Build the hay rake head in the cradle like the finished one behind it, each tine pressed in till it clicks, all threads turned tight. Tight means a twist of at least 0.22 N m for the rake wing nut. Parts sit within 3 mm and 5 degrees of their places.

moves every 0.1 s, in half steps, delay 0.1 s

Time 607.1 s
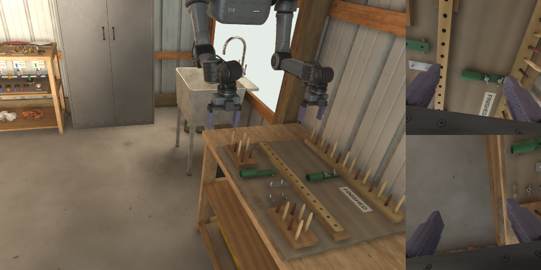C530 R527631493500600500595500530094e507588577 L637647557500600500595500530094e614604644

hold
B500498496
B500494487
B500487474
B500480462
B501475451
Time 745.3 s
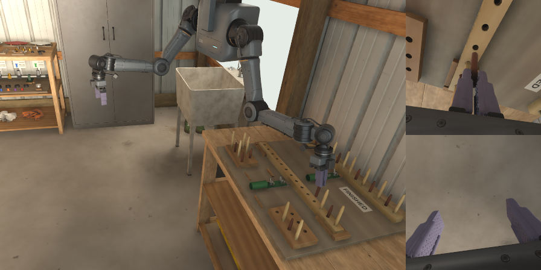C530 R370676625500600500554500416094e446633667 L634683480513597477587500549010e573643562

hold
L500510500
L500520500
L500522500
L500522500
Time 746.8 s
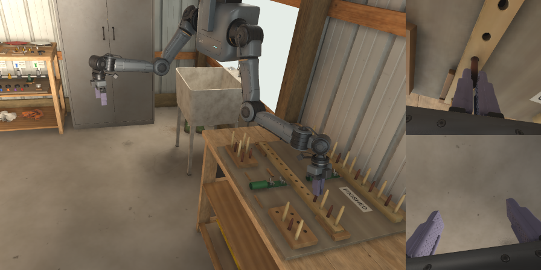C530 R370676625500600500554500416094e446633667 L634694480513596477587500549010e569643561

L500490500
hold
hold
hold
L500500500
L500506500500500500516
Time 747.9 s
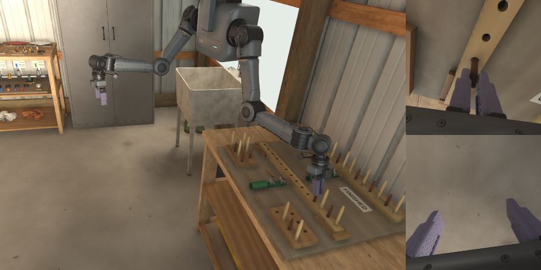C530 R370676625500600500554500416094e446633667 L634694480513597477587500549021e570643561

L500498500
L500482500
L499462497
L485450488
L465450474
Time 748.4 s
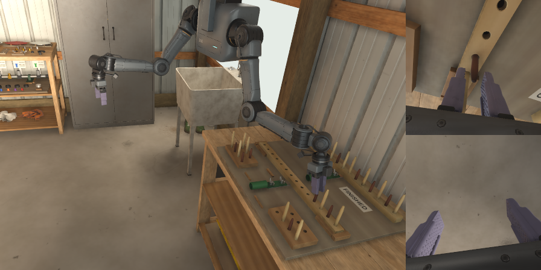C530 R370676625500600500554500416094e446633667 L634690480513597477587500549026e571643561

L438464455
L415480441
L405488433
L402490430
L402488430
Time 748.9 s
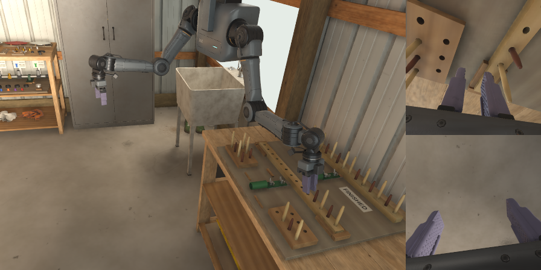C530 R370676625500600500554500416094e446633667 L618682469513597477587500549026e571642558

L409488434
L431490451
L456494469
L480498486
L493500495
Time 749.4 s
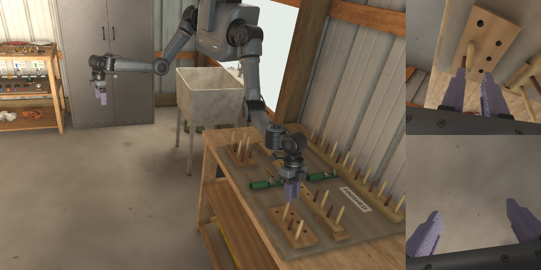C530 R370676625500600500554500416094e446633667 L595679451513597478587500550026e567637548

hold
hold
L500514500
L500532500
L497550501
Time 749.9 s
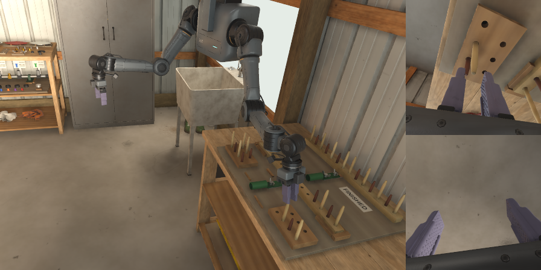C530 R370676625500600500554500416094e446633667 L594681450513597477587500549026e566637548

L497560501
L499550502
L500532500e484498496
L500514500
hold
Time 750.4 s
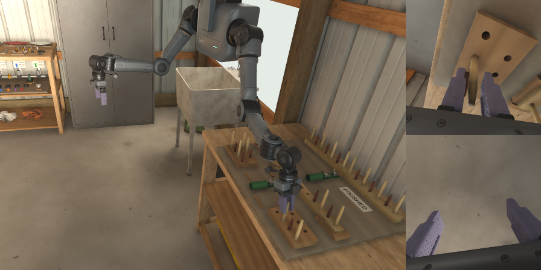C530 R370676625500600500554500416094e446633667 L594693451512597477587500549026e562637548

hold
L500500500500500500474
hold
hold
hold
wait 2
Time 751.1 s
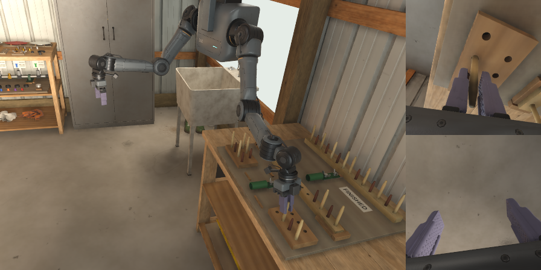C530 R370676625500600500554500416094e446633667 L593693451513597477587500549012e561637548

L500498500
L500484500
L503466499
L504448500
L509438503
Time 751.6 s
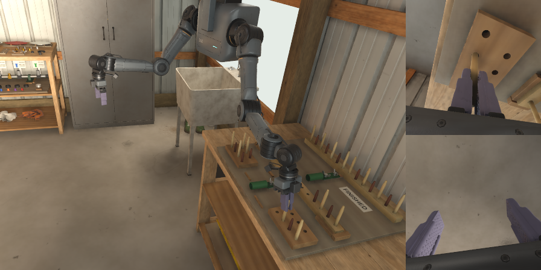C530 R370676625500600500554500416094e446633667 L594690451513597477587500549011e562637548

L532454512
L555480525
L568494547
L572500570
L571504584
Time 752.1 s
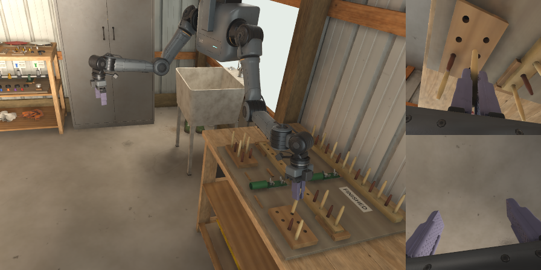C530 R370676625500600500554500416094e446633667 L604679457512597477587501549011e569639551

L568504587
L566502586
L564502586
L559502577
L549504563
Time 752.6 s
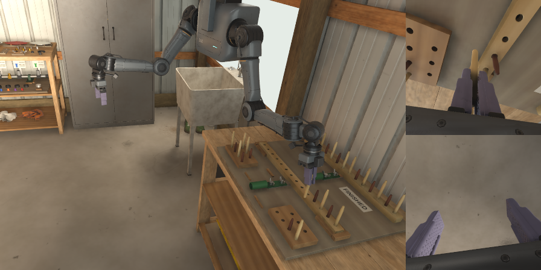C530 R370676625500600500554500416094e446633667 L623680481512597477587501549011e571645567

L530512539
L515520518
L504518508
L501510503
hold
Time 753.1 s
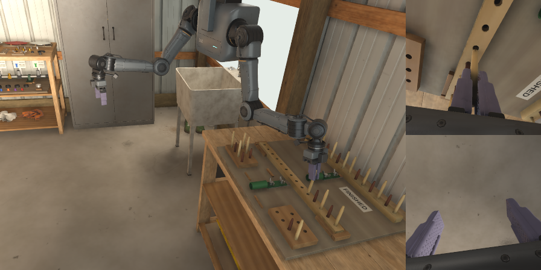C530 R370676625500600500554500416094e446633667 L631683491512597477587500549011e569647571

hold
hold
L500504500
L499508497
L498514499
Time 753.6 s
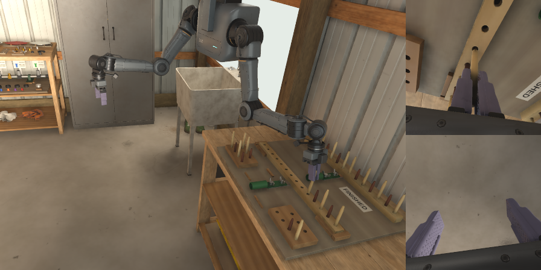C530 R370676625500600500554500416094e446633667 L631685491513597477587500549011e569647571

L500518500
L500526500
L498530499
L497530501
L497528503
